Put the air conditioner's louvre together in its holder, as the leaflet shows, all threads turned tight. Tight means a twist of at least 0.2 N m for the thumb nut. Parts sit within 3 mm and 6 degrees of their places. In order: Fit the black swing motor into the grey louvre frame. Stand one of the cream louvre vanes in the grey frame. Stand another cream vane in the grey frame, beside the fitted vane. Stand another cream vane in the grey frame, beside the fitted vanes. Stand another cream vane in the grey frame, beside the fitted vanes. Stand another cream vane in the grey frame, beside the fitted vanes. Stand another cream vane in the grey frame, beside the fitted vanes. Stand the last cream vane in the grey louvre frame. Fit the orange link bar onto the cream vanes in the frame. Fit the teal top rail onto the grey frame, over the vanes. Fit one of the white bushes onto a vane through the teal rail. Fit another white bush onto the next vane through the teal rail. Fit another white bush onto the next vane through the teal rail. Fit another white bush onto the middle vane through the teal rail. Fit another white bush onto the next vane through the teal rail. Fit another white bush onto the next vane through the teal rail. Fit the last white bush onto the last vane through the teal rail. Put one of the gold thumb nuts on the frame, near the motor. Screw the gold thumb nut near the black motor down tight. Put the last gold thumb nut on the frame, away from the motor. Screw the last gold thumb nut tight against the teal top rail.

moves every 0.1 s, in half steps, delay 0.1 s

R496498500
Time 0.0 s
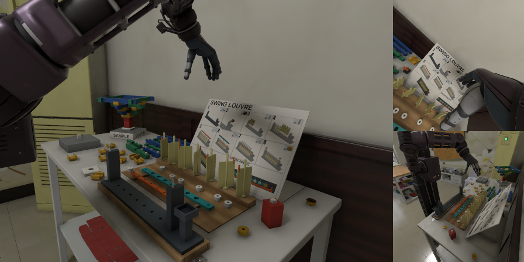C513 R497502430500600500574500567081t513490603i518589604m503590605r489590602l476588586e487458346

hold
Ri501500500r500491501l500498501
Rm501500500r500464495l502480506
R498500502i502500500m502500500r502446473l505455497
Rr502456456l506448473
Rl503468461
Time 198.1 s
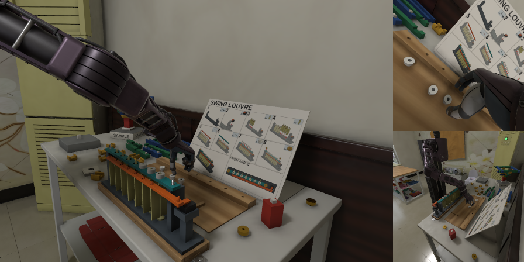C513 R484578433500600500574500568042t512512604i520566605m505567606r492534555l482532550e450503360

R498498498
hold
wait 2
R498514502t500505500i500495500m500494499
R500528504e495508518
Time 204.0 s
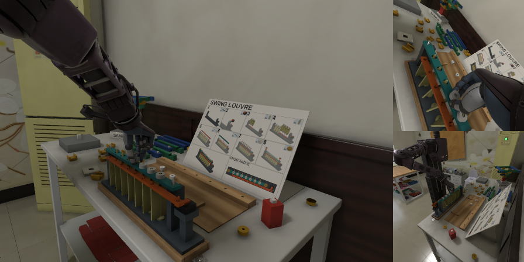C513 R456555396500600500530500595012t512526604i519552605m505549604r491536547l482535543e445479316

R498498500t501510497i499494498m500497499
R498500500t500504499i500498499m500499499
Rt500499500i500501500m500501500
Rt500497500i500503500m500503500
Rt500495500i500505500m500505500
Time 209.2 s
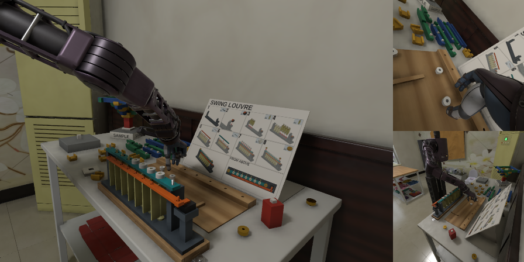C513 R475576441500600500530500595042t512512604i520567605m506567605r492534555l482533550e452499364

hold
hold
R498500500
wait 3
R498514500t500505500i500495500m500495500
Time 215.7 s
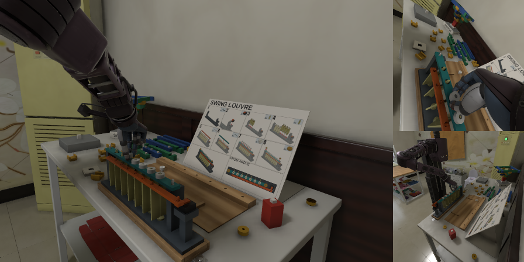C513 R450554404500600500513500599014t512524604i520551605m506549605r491536547l482535543e447481321

Rt500495500i499505500m500505500
Rt501486500i500515500m500518500r500500502l500499502
Rt501490500i500513500m500515500r500499503l500498505
Rt501494500r501497504l500499503
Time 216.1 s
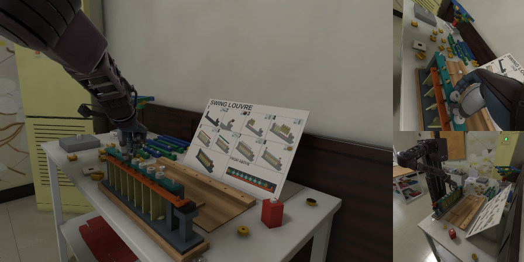C513 R450555404500600500513500599033t512515604i519561605m506560605r491536548l482534544e447481321

Ri500503500r500498505
Rr500500503l501500501
Rr500501503
R498498500r500500502
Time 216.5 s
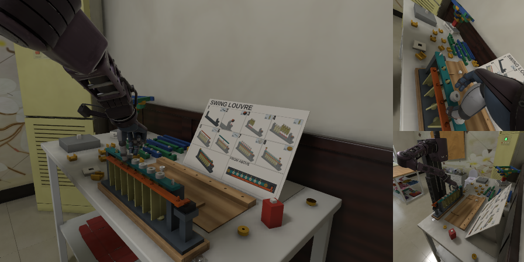C513 R450555404500600500513500599042t513512604i519567605m506566605r492534553l482533547e447481321

Rr500500502l500500501
R498492500l500500501
R498486502r500500501l500500501
R498480502l500500501
R498480500l500500501
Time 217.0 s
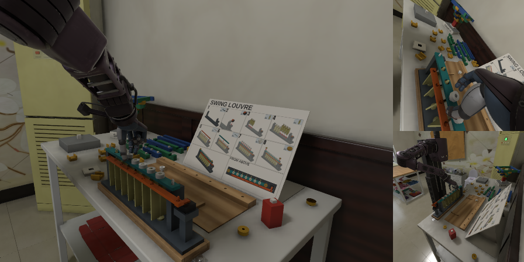C513 R450553403500600500513500599042t513512604i519567605m506566605r492534555l482533548e447481320

R497484488l500500501
R493490476
R492496467
R492502469l501500501
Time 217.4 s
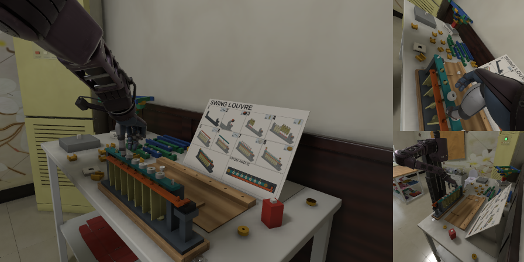C513 R450550401500600500513500599042t513512604i519567605m506566605r492534556l482533549e446479317

R493508482
R496514494498500500500
R498520500
R498522500
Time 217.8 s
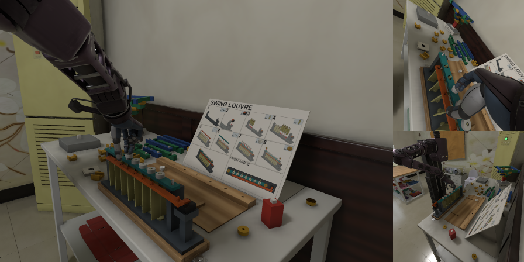C513 R449551397500600500513500599042t513512604i519567605m506566605r492534556l482533550e444477315

R500528498m499501501
R500534498i501501501
R500534498m499503502
Ri501503501m500504503
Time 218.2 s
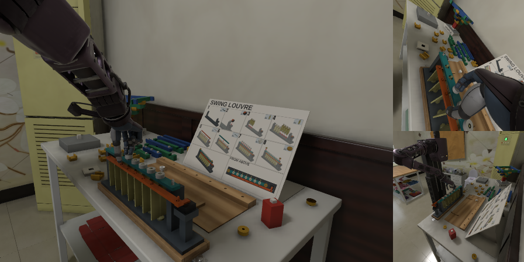C513 R448553397501600502512498599040t513512604i519565605m505564603r492534556l482533550e444478315

Ri502504501
Rm500506503
Ri502505501m500506503
R502522498m500507503
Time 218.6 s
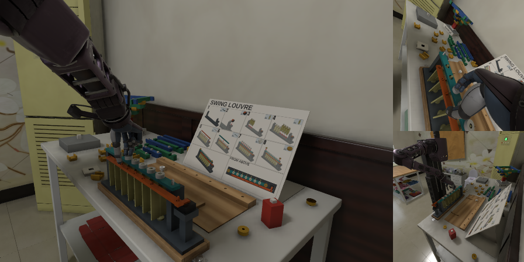C513 R448553397501600503512497599039t513512604i519564605m505564604r492534556l482533550e444479315

R502512498i502506502m499508504
R502502498
R500492500i502505501m499508503
R503486512496500502500
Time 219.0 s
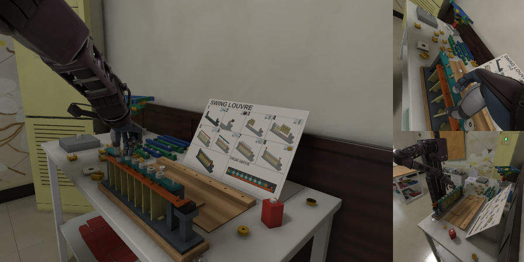C513 R448553397501600502512498599043t513512604i521568606m505566605r492534556l482533550e444478315

R508480535498496502500i499498499
R514484565498490500500i499497499m501497499
R520496595498486500500i499497499m501495498
R525514616500482500500
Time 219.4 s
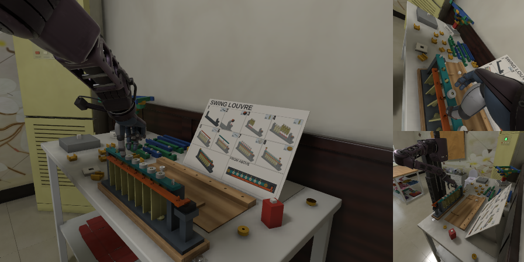C513 R450550402500600500510500600045t513512604i521568606m505572607r492534556l482533550e447479319

R529532622500482500500e539534616
R529546620500482498500
R527554614500482498500m500499500
R526560612500482498500
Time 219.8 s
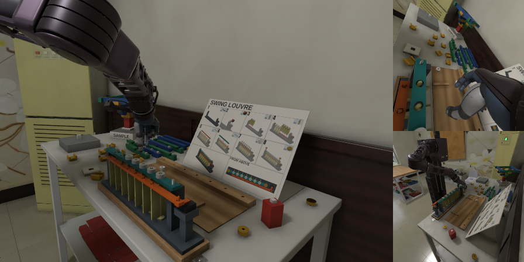C513 R456555425499600499498501600043t513512604i520566605m506567605r492534556l482533550e454486341

R526564610502482498500
R526564610502484498500
R524564602500486498500
R519556583500488498500
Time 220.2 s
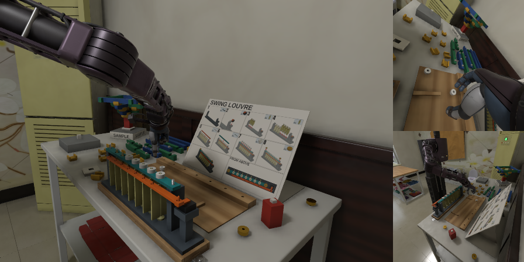C513 R461567447499600499485500599042t513512604i520566605m506567605r492534556l482533550e453496366

R511544555502492498500
R504530526502496498500
R502518508
R500510500
